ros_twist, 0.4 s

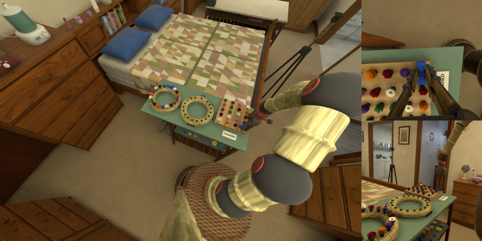R 520 -171 870, -1 0 -100, -99 14 1, 22. Base. Camera 39 205 1717, 43 12 -89, 26 -97 0

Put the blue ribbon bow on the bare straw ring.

twist: {linear: {x: 0.012, y: 0.025, z: 0.111}, angular: {x: 0.01, y: 0.01, z: 0.00}}
gripper: {position: 0.018}
cmd_vel: {linear: {x: 0.000, y: 0.000}, angular: {z: 0.000}}
